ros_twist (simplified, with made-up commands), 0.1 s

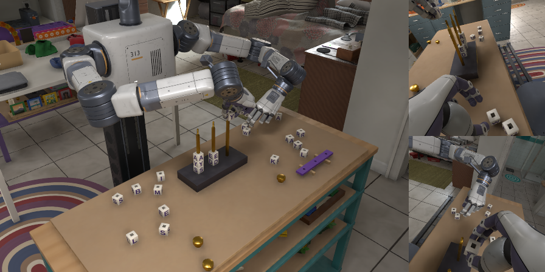R 511 38 1028, -41 3 -91, 6 100 0, 19, tips 16 30 124, 24 64 125, 6 63 125, -10 43 56, -22 42 51. L 424 257 883, -39 -11 -92, -26 96 -1, 35, tips 15 -22 124, 24 -72 125, 7 -72 125, -10 -41 65, -21 -40 59. Base. Camera 1189 -668 1564, -63 56 -53, 67 74 -1

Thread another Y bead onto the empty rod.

right_twist: {linear: {x: 0.000, y: 0.068, z: 0.021}, angular: {x: 0.00, y: 0.01, z: 0.17}}
right_gripper: {position: 0.004}
right_thumb: {thumb_x: 0.000, thumb_y: 0.000, thumb_z: 0.000}
right_index: {index_x: 0.000, index_y: 0.000, index_z: 0.000}
right_middle: {middle_x: 0.000, middle_y: 0.000, middle_z: 0.000}
right_ring: {ring_x: 0.000, ring_y: 0.000, ring_z: 0.000}
right_little: {little_x: 0.000, little_y: 0.000, little_z: 0.000}
left_twist: {linear: {x: 0.000, y: 0.000, z: 0.000}, angular: {x: 0.00, y: 0.00, z: 0.00}}
left_gripper: {position: 0.035}
left_thumb: {thumb_x: 0.000, thumb_y: 0.000, thumb_z: 0.000}
left_index: {index_x: 0.000, index_y: 0.000, index_z: 0.000}
left_middle: {middle_x: 0.000, middle_y: 0.000, middle_z: 0.000}
left_ring: {ring_x: 0.000, ring_y: 0.000, ring_z: 0.000}
left_little: {little_x: 0.000, little_y: 0.000, little_z: 0.000}
cmd_vel: {linear: {x: 0.000, y: 0.000}, angular: {z: 0.00}}
